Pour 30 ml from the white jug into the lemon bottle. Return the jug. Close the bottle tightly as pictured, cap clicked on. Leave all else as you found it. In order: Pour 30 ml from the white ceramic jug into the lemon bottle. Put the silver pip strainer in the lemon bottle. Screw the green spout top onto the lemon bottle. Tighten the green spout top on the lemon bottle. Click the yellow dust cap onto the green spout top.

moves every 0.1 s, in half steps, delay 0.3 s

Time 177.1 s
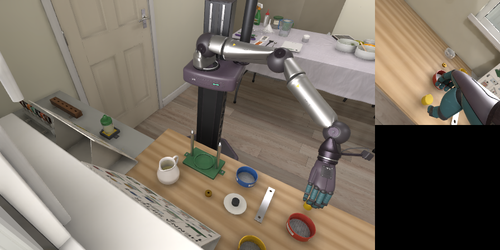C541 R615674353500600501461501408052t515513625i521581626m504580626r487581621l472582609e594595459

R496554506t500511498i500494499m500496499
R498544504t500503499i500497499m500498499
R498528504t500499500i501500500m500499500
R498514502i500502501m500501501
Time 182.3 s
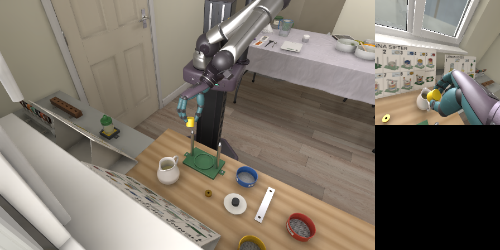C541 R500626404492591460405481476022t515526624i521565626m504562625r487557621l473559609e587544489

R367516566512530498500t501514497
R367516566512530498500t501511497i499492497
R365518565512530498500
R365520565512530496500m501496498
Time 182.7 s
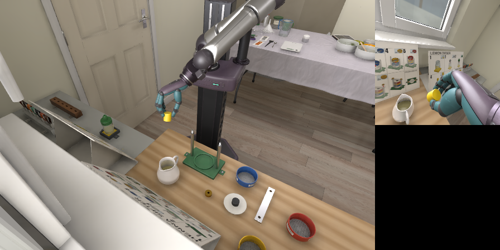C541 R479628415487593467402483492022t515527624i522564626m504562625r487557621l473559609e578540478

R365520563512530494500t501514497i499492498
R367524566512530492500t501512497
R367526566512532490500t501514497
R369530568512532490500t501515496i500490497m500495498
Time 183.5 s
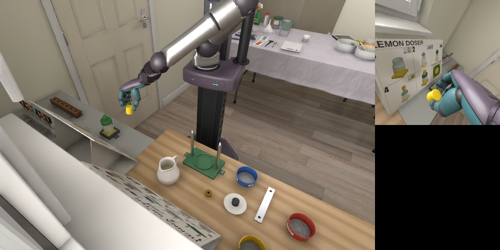C541 R436636435485598485403489523022t515526624i521564625m504562625r487557621l473559609e547540453

R369542568512532482500
R373544568510532482500
R393546556508526486500
R427548541t502515496i499490497m501495498
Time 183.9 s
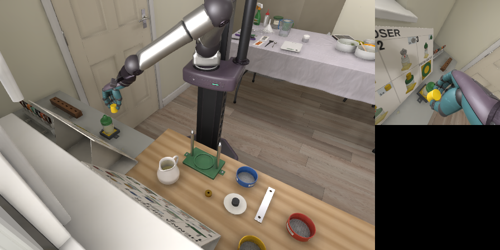C541 R416642445492600494408495538021t515527624i522564626m504562625r487557621l473559609e525545444

R464542521504508496500t502516496i499489497
Rt501511498i499492498m500496499
R498512504
hold
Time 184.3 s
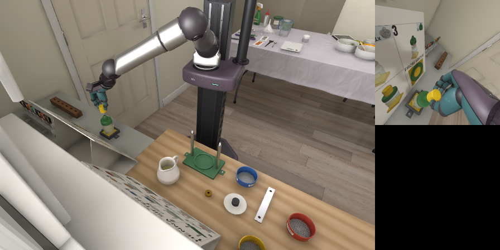C541 R401649453499600499413500550021t515527624i522564626m504562625r487557621l473559609e505555440

Rt501512497
hold
hold
hold
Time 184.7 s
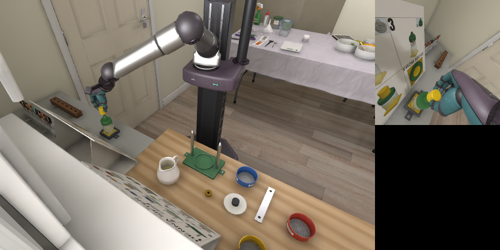C541 R399652454500600500414500551022t515526625i521564626m504562626r487557621l473559609e502558439

hold
R502500500
hold
hold
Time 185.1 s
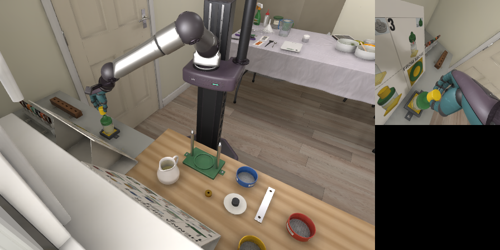C541 R399652454500600500414500551022t515526625i521564626m503562626r487557621l473559609e502558439

hold
hold
hold
hold
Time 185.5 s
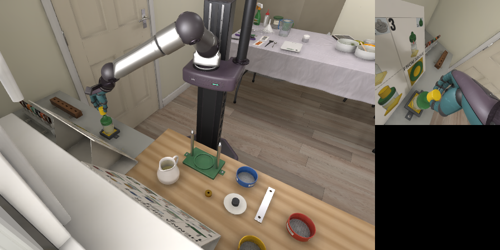C541 R399652454500600500414500551022t515526625i521564626m503562626r487557621l473559609e502558439

hold
R500508504
R502520508
R502536508
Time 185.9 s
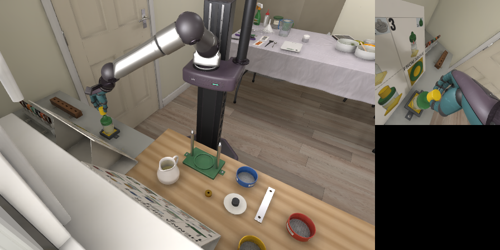C541 R399652454500600500414500551022t515526625i521564626m503562626r487557621l473559609e502558439

R502546508
R500548504
R500542504
R500532502
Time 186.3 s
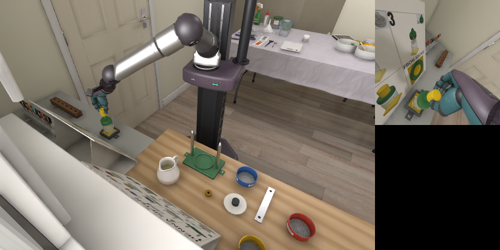C541 R399656455500600500414500551022t515526625i521564626m503562626r487557621l473559609e502559439

R500526502
R502520502
R502518502t501513497i499491498
Rt501515496i499491497
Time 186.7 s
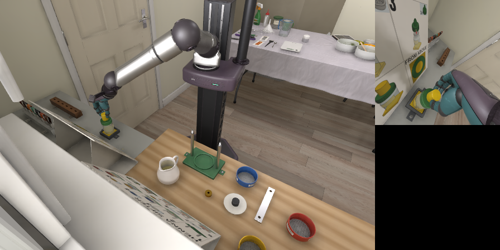C541 R399662455500600500414500551022t515526625i521564626m503562626r487557621l473559609e499563437

Rt501517496i499490497
Rt501518495m501496498
Ri500490497
Rm501496499
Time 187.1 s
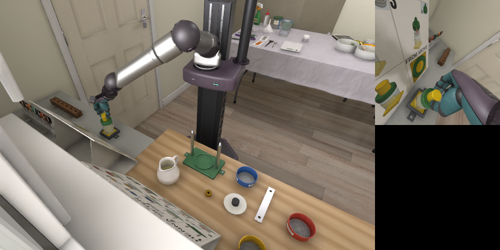C541 R399663455499600500414500551021t515526624i521563625m504561625r487557621l473559609e499564437

hold
R502510502
R502506502
R502502502
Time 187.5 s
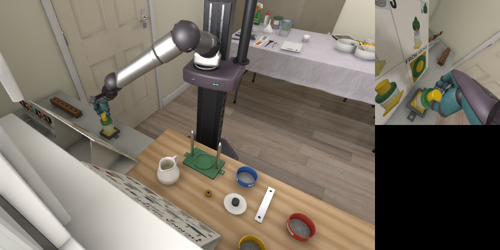C541 R399663455499600500414500551021t515526624i521563625m504561625r487557621l473559609e499564437

R502496502e504502498
R502490502e506500498
R500488502
R500488502t502514497i499491497m500496498
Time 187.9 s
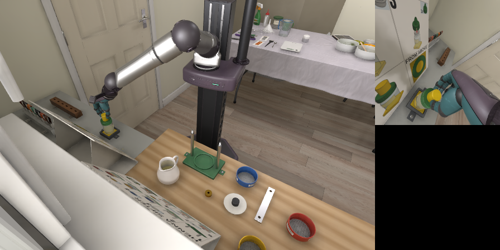C541 R399663455499600500414500551021t515526624i521564625m504561625r487557621l473559609e499564437

Rt502512498i499492498
Rm500497499
hold
Rt501512497
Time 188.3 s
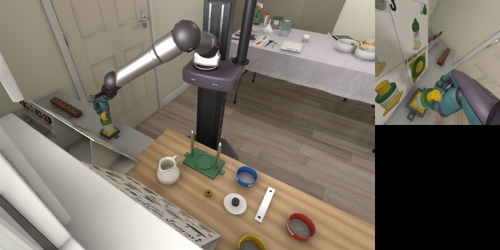C541 R399662455500600500414500551022t515526624i521564625m504562626r487557621l473559609e500564437

hold
hold
hold
hold
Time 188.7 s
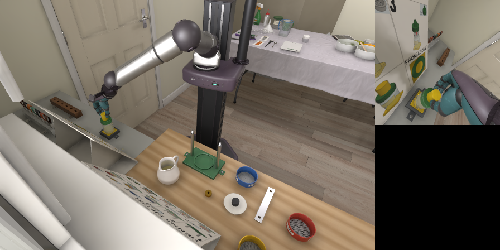C541 R399662455500600500414500551022t515526625i521565626m504562626r487557621l473559609e500563437

R502500502
R502502502
R502506502
R500506502
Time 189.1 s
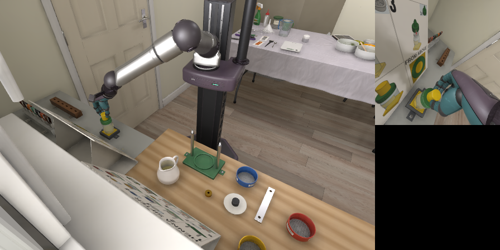C541 R399662455500600500414500551022t515526625i521565626m504562626r487557621l473559609e500563437

hold
R500502502
hold
hold
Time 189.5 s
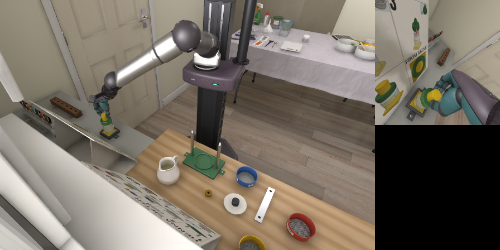C541 R399662455500600500414500551022t515526625i521565626m504562626r487557621l473559609e500564437

Rt500511497
Rt500505499i500496499m500498499
Rt500499500i500501500m500501500
Rt500498500i500503500m500503500r500503500l500503500
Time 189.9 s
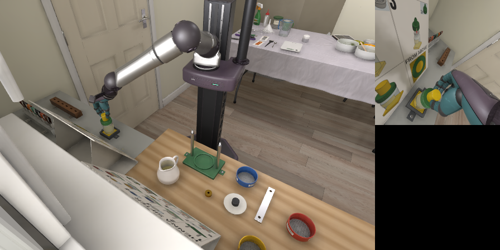C541 R399663455500600500414500551022t515526625i521565626m504562626r487557621l473559609e500564437

Rt500496500i500505500m500505500r500505500l500505500
Rt500490500i500511500m500513500r500513500l498517500
Rt500493500i500508500l499515500
Rt500497500m500507500r500510500l501511500
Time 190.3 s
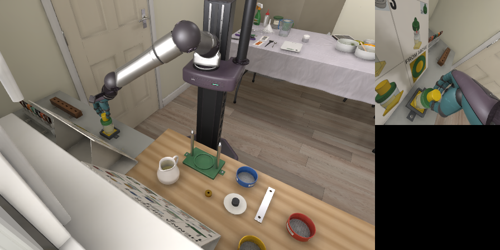C541 R399663455500600500414500551026t515524625i521567626m504564626r487559621l473561609e500564437

Rr500508500l501504500
hold
Rt500501500
hold
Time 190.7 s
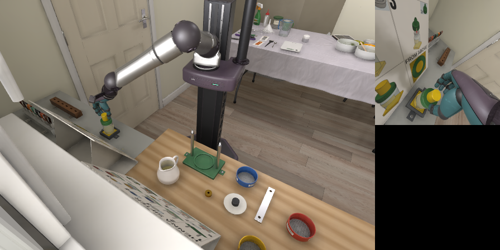C541 R399663455500600500414500551043t515517625i521575626m504576626r487572621l473577610e500564437

hold
R500478502t500494500i500506500m500506500r500506500l500507500
R502454502t500485500i500515500m500515500r500515500l500513499
R506420504498492506500
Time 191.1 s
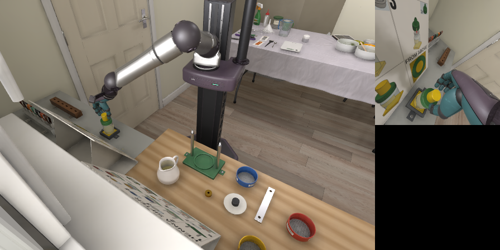C541 R399663455500600500414500551042t515518625i521575626m504576626r487576621l473577610e500564437

R512398506496482510500m500509499
R520394510496472518500l500502500
R524402512494464522500l500502499
R526416512494460524500
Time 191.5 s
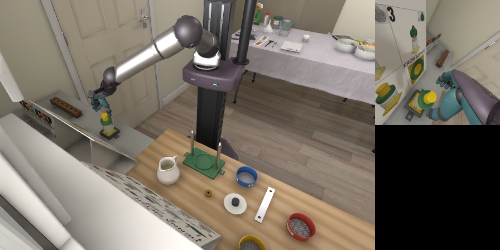C541 R399657455499600500413499550067t515506625i521588626m504588626r487589622l472589609e501561438

R526424512494458526500l500502499
R524436512496462524500
R520448510496470520500
R512466506498480512500
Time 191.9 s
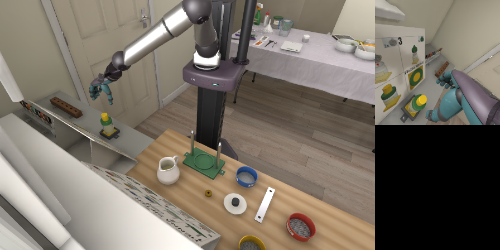C541 R403640457488599495406490532073t515503625i521590626m504591625r487591621l473589609e508544447

R506482504498490506500
hold
hold
hold
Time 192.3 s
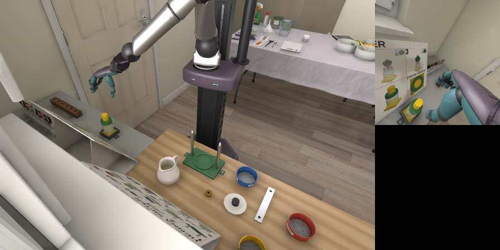C541 R405632458479597490403481517073t515503625i521590626m504591625r487591621l473589609e511532460

hold
hold
hold
hold
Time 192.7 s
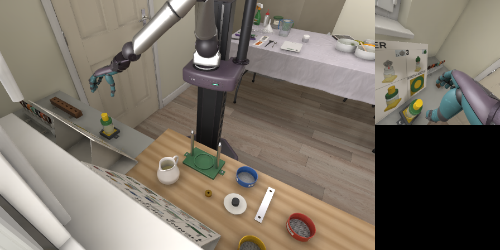C541 R405632458478597490403480516073t515503625i521590626m504591625r487591621l473589609e511530461

hold
hold
hold
hold
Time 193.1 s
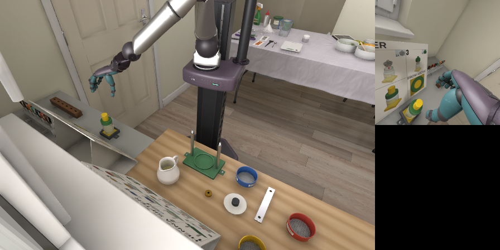C541 R405632458478597490403480516073t515503625i521590626m504591625r487591621l473589609e511530461

hold
hold
hold
hold
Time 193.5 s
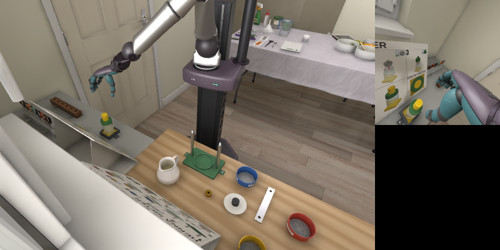C541 R405632458478597490403480516073t515503625i521590626m504591625r487591621l473589609e511530461

hold
hold
hold
hold
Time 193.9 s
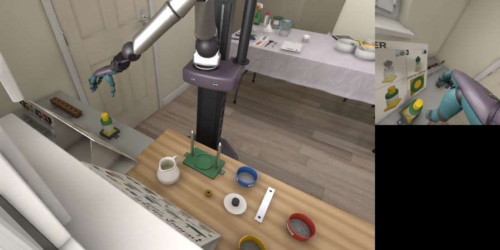C541 R405632458478597490403480516073t515503625i521590626m504591625r487591621l473589609e511530461

done
